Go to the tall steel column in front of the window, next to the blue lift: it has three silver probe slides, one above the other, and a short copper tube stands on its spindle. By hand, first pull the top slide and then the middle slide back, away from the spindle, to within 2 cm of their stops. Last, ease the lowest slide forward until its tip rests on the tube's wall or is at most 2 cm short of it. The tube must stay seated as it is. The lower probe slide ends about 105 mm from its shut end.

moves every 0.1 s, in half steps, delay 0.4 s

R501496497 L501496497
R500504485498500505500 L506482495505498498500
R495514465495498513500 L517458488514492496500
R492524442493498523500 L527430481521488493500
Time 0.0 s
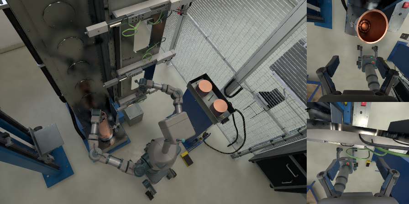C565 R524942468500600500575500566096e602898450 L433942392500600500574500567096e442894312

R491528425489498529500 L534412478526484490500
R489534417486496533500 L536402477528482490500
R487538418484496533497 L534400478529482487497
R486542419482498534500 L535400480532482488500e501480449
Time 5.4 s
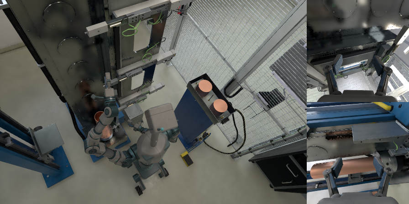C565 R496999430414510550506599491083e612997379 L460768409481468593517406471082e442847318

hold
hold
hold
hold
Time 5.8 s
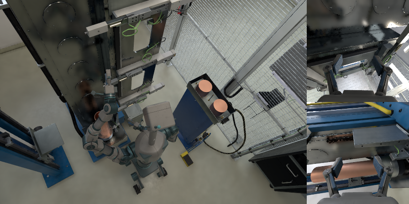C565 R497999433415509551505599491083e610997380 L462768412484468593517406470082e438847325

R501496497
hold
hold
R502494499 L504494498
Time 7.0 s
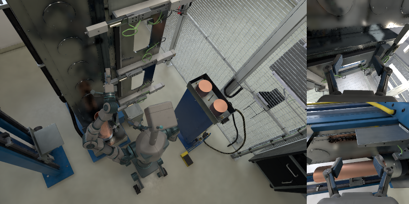C565 R496999433415509551505599491083e609993381 L461763411483468593517406471082e437844326

R502454499e499458503 L504454498e502462504
R502458499e498458505 L502458499e499464503
R502460499e496458506 L503460501e499464503
R502458499e497458503 L502456499e499462503
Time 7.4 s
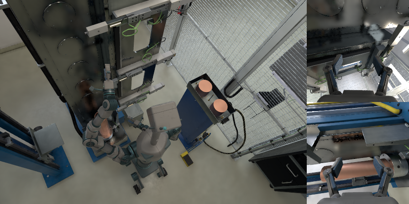C565 R496999433415509551505599491083e610984380 L461752411483468593517406471082e439835327

R502454499e499458503 L502454499e500462504
R501454497e499458503 L504454498e500462504
R501454497e499458503 L504454498e502462504
R502458499e498458505 L502458499e499462503
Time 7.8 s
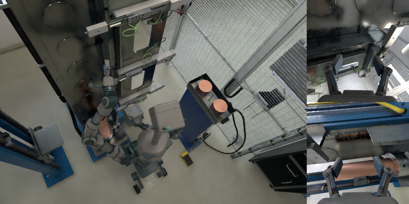C565 R496999433415509551505599491083e610974381 L461743411483468593517406471082e439826328

R502458499e498458505 L502458499e497464503
R502456499e499458503 L502456499e500462504
R502458499e497458503 L503458501e499462503
R502456499e499458503 L504456498e500462504
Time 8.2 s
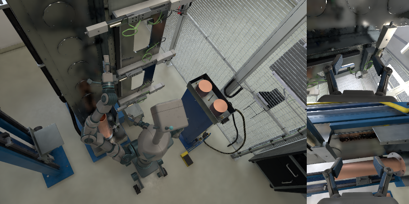C565 R496999433415509551505599491083e610965381 L461733411483468593517406471082e440817328

R502456499e500458504 L504456498e500462504
R502458499e498460505 L504458498e498464505
R502458499e498460505 L504458498e498464505
R502458499e497460503 L504458498e498462505
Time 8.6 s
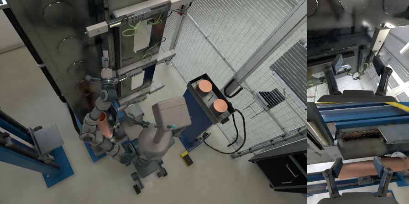C565 R496996433415509551505599491083e610955382 L461724412483468593517406471082e440808329

R502458499e498460505 L504458498e498462505
R501456497e498460505 L504456498e498462505
R502458499e498458505 L504458498e498464505
R502464499e495458509 L504464498e493466503
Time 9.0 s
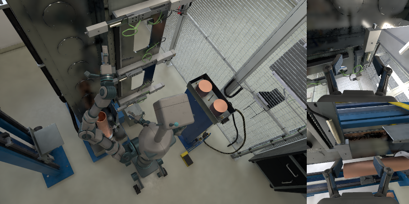C565 R496987433415509551505599491083e610946382 L461715412483468593517406471082e440799330

R502472499e494464511 L504472498e490474502
R500482500e495478509 L504482498e495486504
R501490497e498492505 L502490499e498496505
R501494497
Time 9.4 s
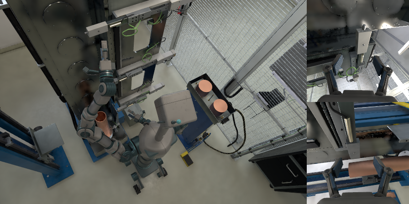C565 R496978433415509551505599491083e610937383 L461707412483468593517406471082e439791330

hold
hold
hold
L477488508
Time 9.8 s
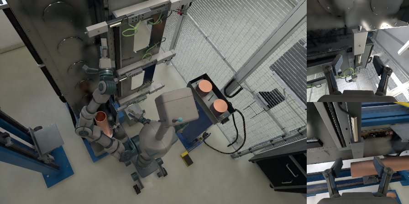C565 R496976433415509551505599491083e610931384 L461704412483468593517406471082e438787331

L452478519503500501493
L445476533
L454476540500500500485
L473476543
L493480538
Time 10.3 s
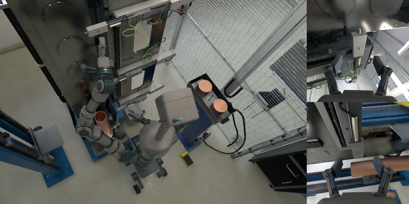C565 R496975433415509551505599491083e610931385 L457702414483468593517406471082e438787331

L505486520
hold
L505496496
L500498496502500499462
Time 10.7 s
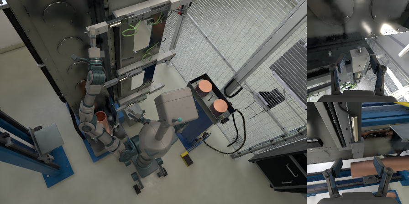C565 R496976433415509551505599491083e610931384 L447698423483468593517406471067e442786337

L501498497
hold
hold
hold
